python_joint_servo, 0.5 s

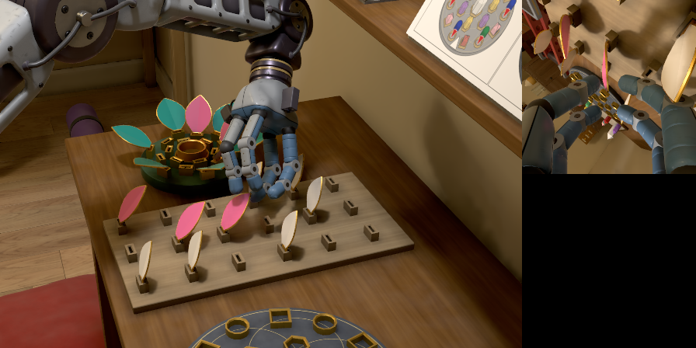R joints 64 53 61 -28 109 4, 461 -556 85, -68 38 -63, 14 -77 -62, 18, tips 19 -16 147, 18 18 146, -18 16 146, -18 -16 146. Torso joints 198. Base. Camera -420 -248 678, 80 -29 -52, -34 -94 0
arm.servo_j([1.124, 0.925, 1.070, -0.494, 1.897, 0.062])
arm.gripper.move(0.018)
arm.move_thumb(0.019, -0.016, 0.147)
arm.move_index(0.018, 0.018, 0.146)
arm.move_middle(-0.018, 0.016, 0.146)
arm.move_ring(-0.018, -0.016, 0.146)
torso.move(0.198)
base.move(0.000, 0.000, 0.000)

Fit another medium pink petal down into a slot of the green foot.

arm.servo_j([1.129, 0.913, 1.109, -0.491, 1.863, 0.047])
arm.gripper.move(0.012)
arm.move_index(0.018, 0.016, 0.147)
arm.move_middle(-0.018, 0.016, 0.147)
arm.move_ring(-0.018, -0.016, 0.147)
